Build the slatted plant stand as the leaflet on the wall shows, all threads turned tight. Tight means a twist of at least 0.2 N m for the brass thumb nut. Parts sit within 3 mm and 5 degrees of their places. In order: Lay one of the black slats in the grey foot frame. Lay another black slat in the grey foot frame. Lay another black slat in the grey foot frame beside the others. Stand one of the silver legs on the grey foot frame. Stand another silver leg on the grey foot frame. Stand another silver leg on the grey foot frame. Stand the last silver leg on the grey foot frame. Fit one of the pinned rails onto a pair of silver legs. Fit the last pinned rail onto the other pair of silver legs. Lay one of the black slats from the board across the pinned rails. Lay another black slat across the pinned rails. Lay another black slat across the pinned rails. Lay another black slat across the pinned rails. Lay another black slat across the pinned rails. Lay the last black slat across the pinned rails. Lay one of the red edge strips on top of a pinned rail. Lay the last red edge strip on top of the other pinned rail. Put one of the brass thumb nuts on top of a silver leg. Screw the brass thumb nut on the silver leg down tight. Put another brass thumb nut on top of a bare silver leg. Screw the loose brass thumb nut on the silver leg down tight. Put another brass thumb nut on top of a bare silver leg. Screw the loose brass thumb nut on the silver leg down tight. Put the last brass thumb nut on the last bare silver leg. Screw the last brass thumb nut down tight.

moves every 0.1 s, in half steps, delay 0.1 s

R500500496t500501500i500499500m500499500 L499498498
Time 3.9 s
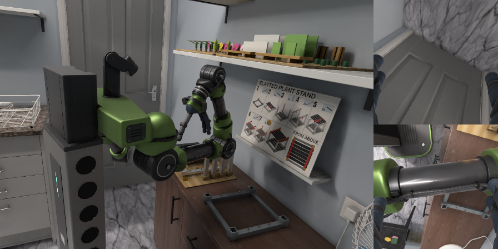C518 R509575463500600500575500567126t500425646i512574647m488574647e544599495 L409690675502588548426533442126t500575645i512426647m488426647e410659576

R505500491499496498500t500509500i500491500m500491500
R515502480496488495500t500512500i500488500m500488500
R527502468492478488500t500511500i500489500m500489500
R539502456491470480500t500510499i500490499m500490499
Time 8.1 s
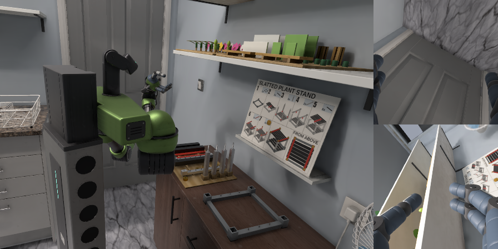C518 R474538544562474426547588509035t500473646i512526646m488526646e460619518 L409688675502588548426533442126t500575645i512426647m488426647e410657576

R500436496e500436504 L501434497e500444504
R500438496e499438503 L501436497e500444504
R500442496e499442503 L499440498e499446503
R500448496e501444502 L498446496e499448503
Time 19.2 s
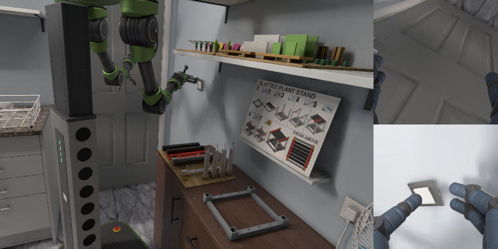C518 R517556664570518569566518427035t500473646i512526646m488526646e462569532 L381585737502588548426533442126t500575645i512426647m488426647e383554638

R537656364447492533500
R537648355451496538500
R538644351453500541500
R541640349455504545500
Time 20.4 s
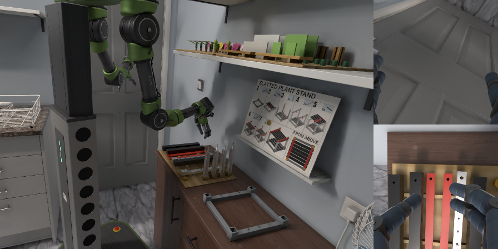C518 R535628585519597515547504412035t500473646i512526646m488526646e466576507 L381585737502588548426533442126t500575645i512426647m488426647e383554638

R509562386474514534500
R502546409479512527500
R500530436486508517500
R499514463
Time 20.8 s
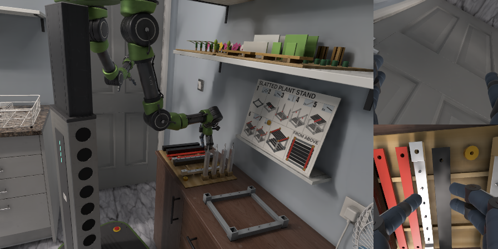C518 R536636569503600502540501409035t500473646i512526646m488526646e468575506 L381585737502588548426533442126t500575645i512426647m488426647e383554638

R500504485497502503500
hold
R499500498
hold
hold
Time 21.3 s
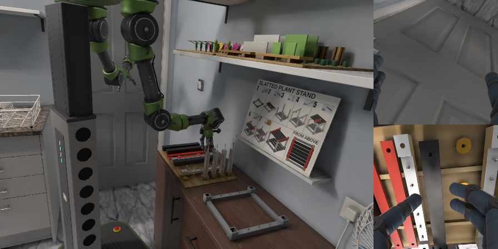C518 R536638567500600500539500408035t500473646i512526646m488526646e469575505 L381585737502588548426533442126t500575645i512426647m488426647e383554638

hold
hold
R500500500
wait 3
R495518498
R488538499
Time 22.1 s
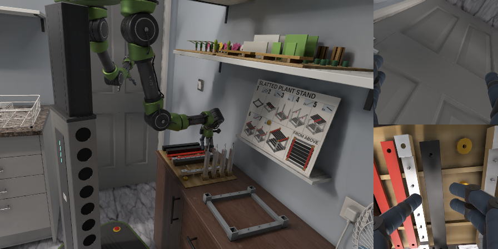C518 R536638567500600500539500408035t500473646i512526646m488526646e469575505 L381585737502588548426533442126t500575645i512426647m488426647e383554638

R487552500
R488550499
R493544499
R497536497
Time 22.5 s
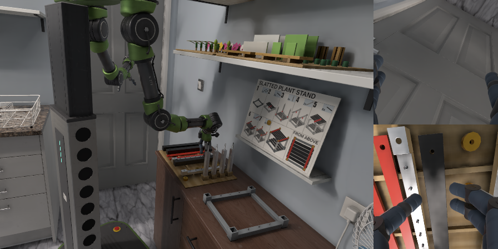C518 R534645567500600500539500408035t500473646i512526646m488526646e468575505 L381585737502588548426533442126t500575645i512426647m488426647e383554638

R499522498
hold
R501502497
hold
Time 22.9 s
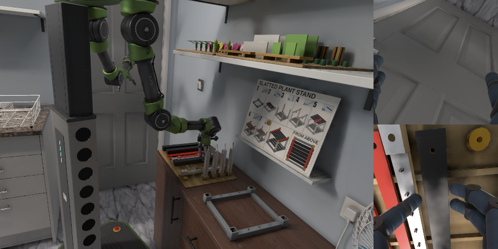C518 R534650567500600500539500408035t500473646i512526646m488526646e469575506 L381585737502588548426533442126t500575645i512426647m488426647e383554638

Rt500506500i500495500m500495500
hold
hold
Rt500503500i500495500m500495500
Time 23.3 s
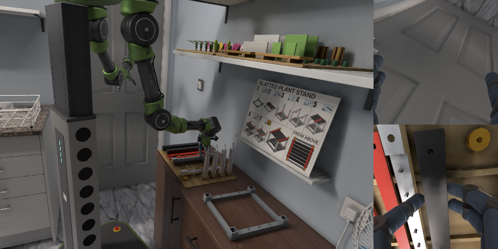C518 R534650567500600500539500408028t500477646i512522647m488522647e469575506 L381585737502588548426533442126t500575645i512426647m488426647e383554638

Rt500504498i500498499m500498499
Rt500510496i500494498m500494498
Rt500515495i500491497m500490497
Rt500514495i500489497m500489497
hold
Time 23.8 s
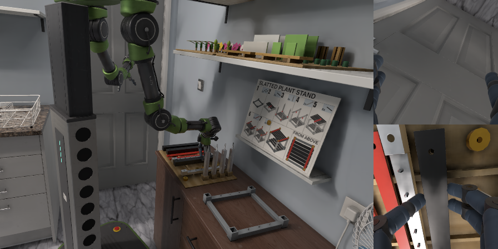C518 R534650567500600500539500408025t500479645i512522646m488522646e469575506 L381585737502588548426533442126t500575645i512426647m488426647e383554638

hold
R499480498
R500462496
R503440488500506500500
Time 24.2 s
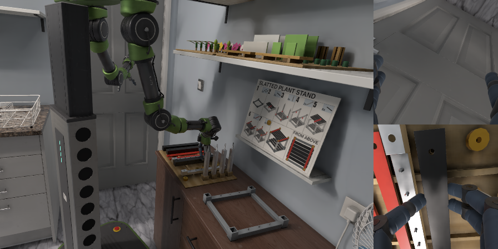C518 R534649567500600500539500408025t500480645i512522646m488522647e469575506 L381585737502588548426533442126t500575645i512426647m488426647e383554638

R508428474500512500500
R515410460500520500500
R520396447500524500500
R524388436499528503500
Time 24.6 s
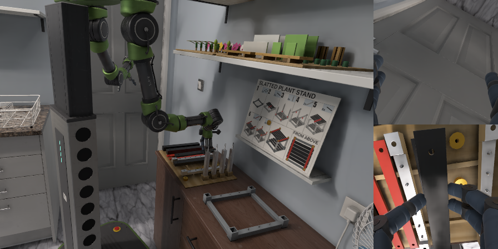C518 R535636563501600500532500405025t500480645i512522646m488522647e466576503 L381585737502588548426533442126t500575645i512426647m488426647e383554638

R525388429499530503500
R527392424499532503500
R528396417500534500500
R533406408500534500500
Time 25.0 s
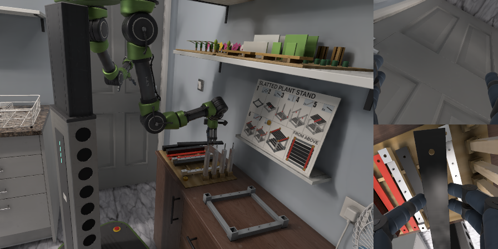C518 R540615550500600501512501401025t500480645i512522646m488522647e464577500 L381585737502588548426533442126t500575645i512426647m488426647e383554638

R535418398498536501500
R537436389499536503500t500512496i500488496m500488496
R540452381499536503500
R542476375498536501500
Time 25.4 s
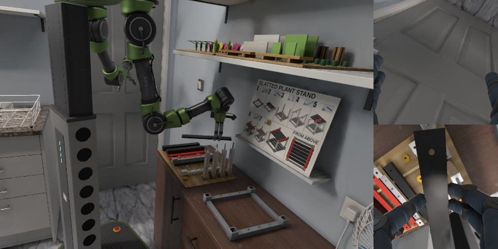C518 R547602531499600501490501400025t500480645i512522646m488522647e466577497 L381585737502588548426533442126t500575645i512426647m488426647e383554638

R544496374498536501500
R545514376498536501500
R547526377500536500500
R549538381500536500500
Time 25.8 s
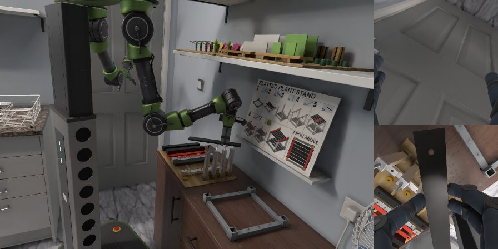C518 R553603513499600501472500404025t500480645i512521646m488522647e468576494 L381585737502588548426533442126t500575645i512426647m488426647e383554638

R552546384500536500500
R554554387498538501500
R554562392498538501500
R556566395498540501500
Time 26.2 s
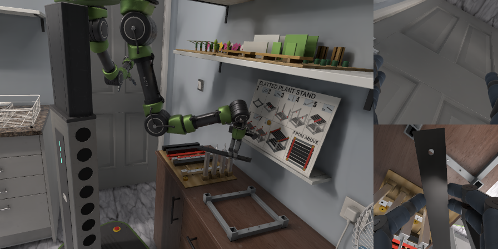C518 R562611493498600502451500413025t500480645i512521646m488522647e471576490 L381585737502588548426533442126t500575645i512426647m488426647e383554638

R555572400500542500500
R555574404500544500500
R554578407500546500500
R552580411499546498500
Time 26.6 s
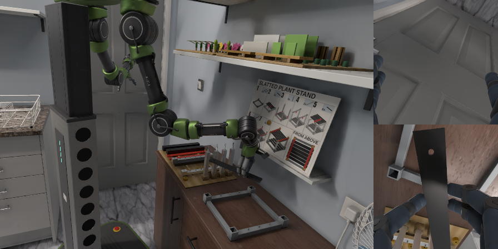C518 R573625474497600503429500430025t500480645i512521646m488522647e479573484 L381585737502588548426533442126t500575645i512426647m488426647e383554638

R551580413499546498500
R548580417499546498500
R547578419500544500500
R539570432500540500500
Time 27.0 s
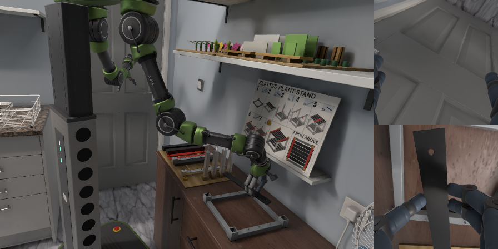C518 R581637461498600503414500449025t500480645i512521646m488522647e485570480 L381585737502588548426533442126t500575645i512426647m488426647e383554638

R532560444499532498500
R520544467499520498500
R510528482499510498500
R502512495
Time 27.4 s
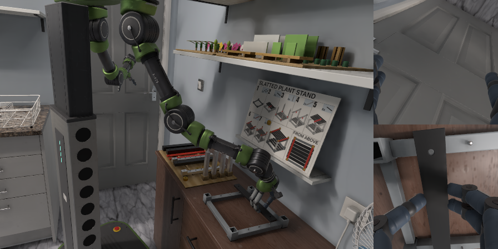C518 R586647452498600504406500465025t500480645i512521646m488522647e494565475 L381585737502588548426533442126t500575645i512426647m488426647e383554638

hold
hold
hold
hold
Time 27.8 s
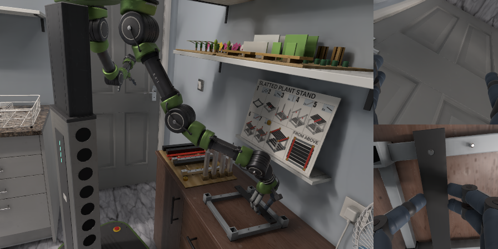C518 R586649452499600504406500465025t500480645i512521646m488522647e495564474 L381585737502588548426533442126t500575645i512426647m488426647e383554638

hold
hold
R498498501
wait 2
R499510498499502503500
R501520497499502507500
R501526497
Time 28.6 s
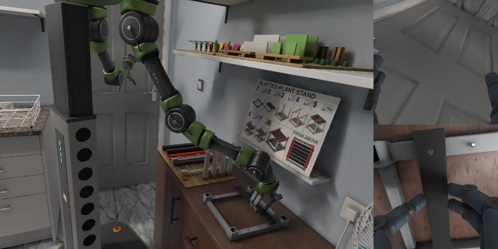C518 R586650452497600503406499466025t500480645i512521646m488522647e496563474 L381585737502588548426533442126t500575645i512426647m488426647e383554638

R499524498
hold
Rt500511497m500487496
hold
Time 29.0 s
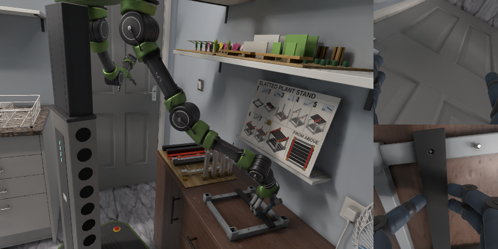C518 R586653452496600503406497466025t500480645i512521646m488522647e499561473 L382585737502588548426533442126t500575645i512426647m488426647e383554638

hold
R500498500
hold
R503498501500498500500
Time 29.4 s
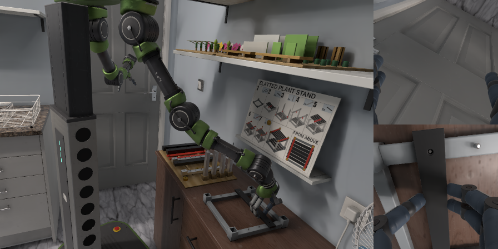C518 R586653452496600503406497466025t500479645i512521646m488521646e499561473 L381585737502588548426533442126t500575645i512426647m488426647e383554638

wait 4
R500498500
hold
hold
R489498496500498500500t500519492i500485495m500484493
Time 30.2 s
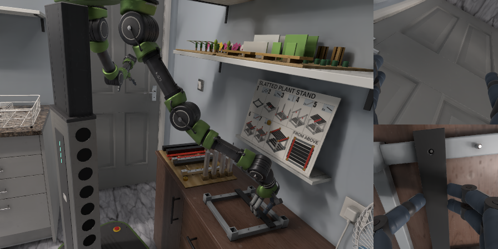C518 R587653452496600503406497465025t500479645i512521646m488521646e499561473 L381585737502588548426533442126t500575645i512426647m488426647e383554638

R480498494500496500500t500521491i500483494m500482492
R472500491500494500500t500522491i500482494m500481493
R466500489500494500500i500483494m500483493
R462500489500494500500t500523491
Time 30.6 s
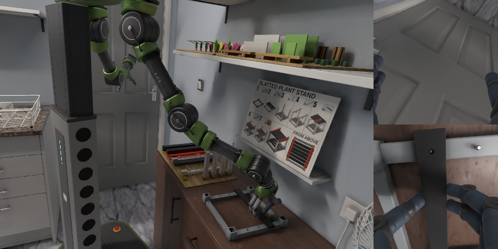C518 R585653452496600502407497463024t500478645i512520646m488519646e497563474 L382585737502588548426533442126t500575645i512426647m488426647e383554638

R459500488500494500500m500484494
R460500490501492502500
R463500491
R473500493501494502500
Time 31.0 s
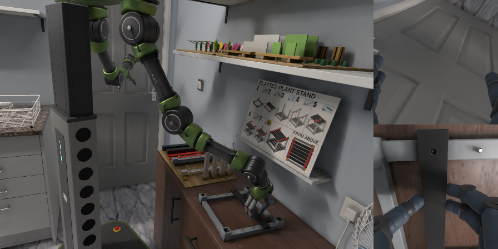C518 R579653450496600502408498461024t500478646i512520646m488518645e492566474 L381585737502588548426533442126t500575645i512426647m488426647e383554638

hold
hold
hold
hold
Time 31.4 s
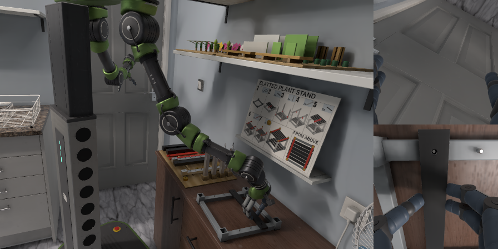C518 R577653449496600502408498460024t500478646i512520646m488518645e490567474 L381585737502588548426533442126t500575645i512426647m488426647e383554638

hold
R489508509
R483516521
R477522530
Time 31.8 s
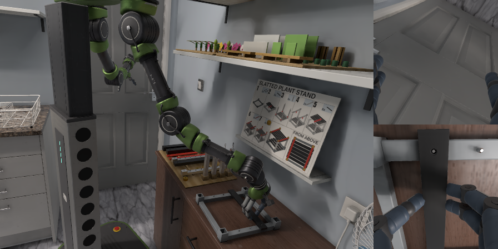C518 R577654449496600502408497460024t500478646i512520646m488518645e489567474 L381585737502588548426533442126t500575645i512426647m488426647e383554638

R472530539
R468536545t500525489m500485495
R464540547
R465538544
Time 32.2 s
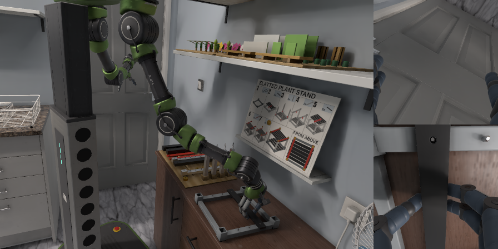C518 R573659456495600502409497459000t500494639i512509642m488508642e485570478 L382585737502588548426533442126t500575645i512426647m488426647e383554638

R477520532t500510497i500492498m500492498
R483514521t500505500i500493499
Rt500504499i500496500m500496499
Rt500502498i500499500m500500499
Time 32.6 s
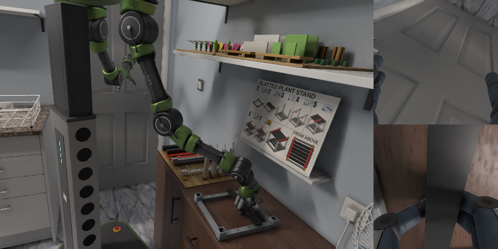C518 R571660460497600502409498459000t500498639i512504641m488504641e483571480 L381585737502588548426533442126t500575645i512426647m488426647e383554638

Rt500500498i500503500m500502500
Rt500498499i500504501m500504501
Rt500497500i500505501m500505501
R493512503t500496501i500506502m500506502
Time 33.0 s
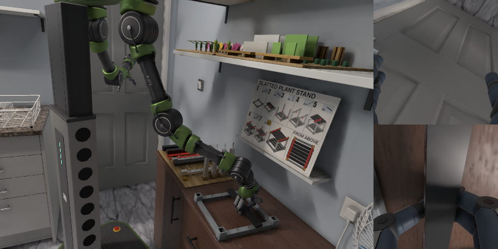C518 R571660460496600502409497459000t500497637i512505639m488505640e482571480 L381585737502588548426533442126t500575645i512426647m488426647e383554638

Rt500485505i500517505m500517505
Rt500479508i500524508m500523507
Rt500474508i500528508m500526507
Rt500474508i500527507m500525507
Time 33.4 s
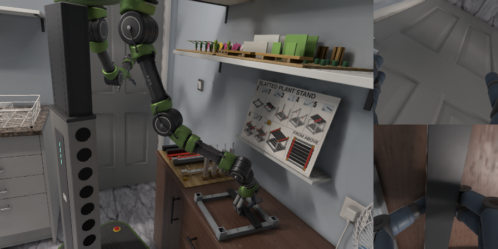C518 R571659460497600502409498459016t500485641i512518643m488519644e482571480 L381585737502588548426533442126t500575645i512426647m488426647e383554638

Rt500475506i500524505m500521505
Rt500478505i500520504m500516503
Rt500487503i500507502m500506501
Rt500501500i500497500m500495499
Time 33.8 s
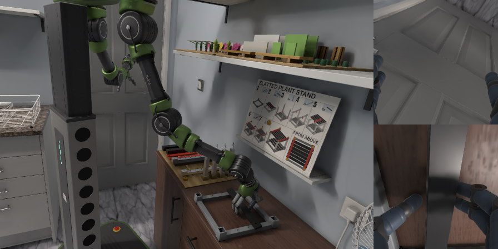C518 R571658460497600502409498459043t500474645i512533647m488533647e482571480 L381585738502588548426533442126t500575645i512426647m488426647e383554638

Rt500512497i500488498m500485497
Rt500520494i500481496m500479495
Rt500523492i500478495m500481495
Rt500513495
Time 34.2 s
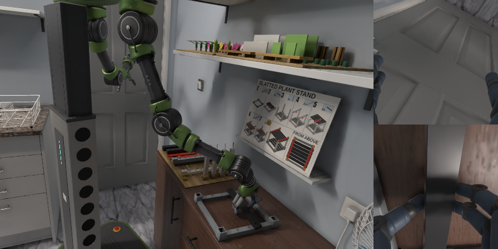C518 R570659460496600501409497459021t500486641i512530644m488519644e482571480 L381585737502588548426533442126t500575645i512426647m488426647e383554638

Rt500483506i500497503m500510503
Ri500503505m500514505
Ri500506506m500517505
Rt500482505i500507505m500514504
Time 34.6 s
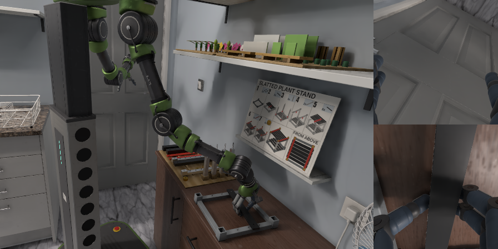C518 R571659460496600501409497459018t500485642i512521644m488519645e482571480 L381585737502588548426533442126t500575645i512426647m488426647e383554638

Rt500483504m500512503
R494518501t500477504i500514504m500516502
R494510501t500477503i500515503m500516501
R491502500503504501500t500477502i500517503m500514501
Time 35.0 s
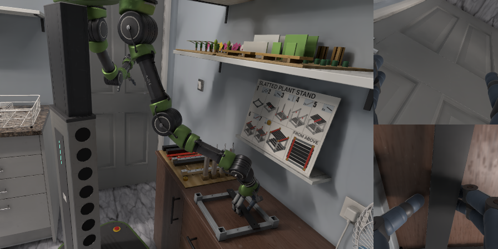C518 R571658460497600501409498459036t500474644i512523647m488531647e482571480 L381585737502588548426533442126t500575645i512426647m488426647e383554638

R491498500500514500500t500481502i500515502m500503500
R490498498498524496500t500491500i500507500m500500499
R490496498498532495500t500512499i500494498m500493499
R490496498498530495500t500526495i500483495m500487497
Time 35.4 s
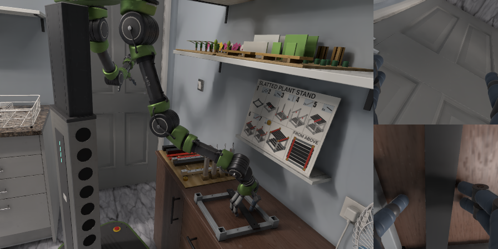C518 R570658460498600501406498467065t500456646i512536648m488538647e479573482 L382585737502588548426533442126t500575645i512426647m488426647e383554638

R495496498498520495500t500533492i500477494m500481496
R498496495i500484496
R503494483t500490503i500509502m500503502
R505490473t500479506i500516504
